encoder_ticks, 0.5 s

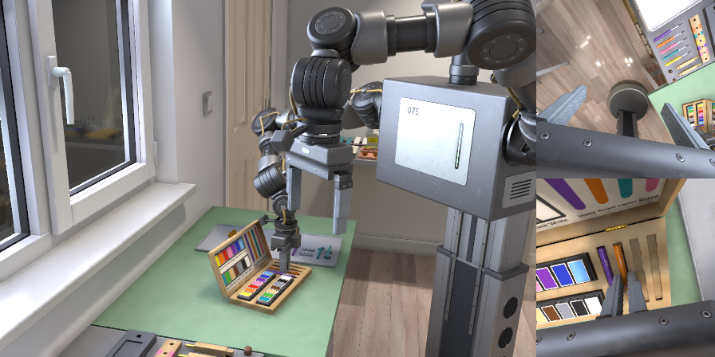R joints 46 69 -92 125 -59 -36 13, 260 -397 31, 0 0 -100, -85 -53 0, 9. L joints 128 10 -128 75 -72 44 149, 598 178 457, 0 0 -100, 0 -100 0, 110. Torso joints 807. Base. Camera 1089 809 756, -51 -81 -29, -85 53 2
2566,2837,1002,3468,1379,1636,2201,9,3510,2163,593,2902,1229,2548,3745,110,807,0,0,2048

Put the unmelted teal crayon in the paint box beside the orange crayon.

2581,2850,1007,3501,1348,1640,2248,13,3510,2164,594,2903,1229,2547,3745,110,807,0,0,2048
